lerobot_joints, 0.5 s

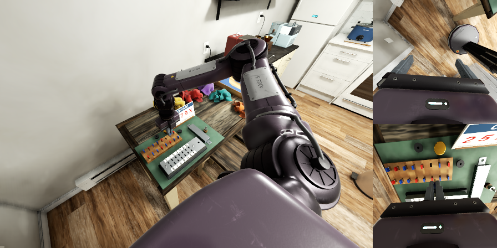R joints 107 48 -125 97 -66 8 138, 497 -277 108, 0 0 -100, -2 -100 0, 4. L joints 155 38 -143 102 -76 44 89, 469 276 366, 0 0 -100, -74 -67 0, 110. Torso joints 840. Base. Head -42 48. Camera 116 -52 660, 50 -45 -74, -67 -75 0
{"right_j1.pos": 106.9, "right_j2.pos": 47.8, "right_j3.pos": -125.1, "right_j4.pos": 96.7, "right_j5.pos": -66.3, "right_j6.pos": 8.3, "right_j7.pos": 138.1, "right_grip.pos": 3, "left_j1.pos": 154.7, "left_j2.pos": 37.7, "left_j3.pos": -143.4, "left_j4.pos": 102.4, "left_j5.pos": -76.2, "left_j6.pos": 44.1, "left_j7.pos": 88.7, "left_grip.pos": 100, "t1.pos": 840.2, "forward.pos": 0.0, "left.pos": 0.0, "turn_left.pos": 0.0, "pan.pos": -41.8, "tilt.pos": 47.9}

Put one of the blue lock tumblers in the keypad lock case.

{"right_j1.pos": 109.4, "right_j2.pos": 68.4, "right_j3.pos": -125.8, "right_j4.pos": 118.9, "right_j5.pos": -70.9, "right_j6.pos": -2.5, "right_j7.pos": 138.9, "right_grip.pos": 0, "left_j1.pos": 154.2, "left_j2.pos": 37.8, "left_j3.pos": -143.4, "left_j4.pos": 102.5, "left_j5.pos": -75.8, "left_j6.pos": 43.6, "left_j7.pos": 89.0, "left_grip.pos": 100, "t1.pos": 843.5, "forward.pos": 0.0, "left.pos": -0.2, "turn_left.pos": 0.0, "pan.pos": -41.8, "tilt.pos": 47.9}
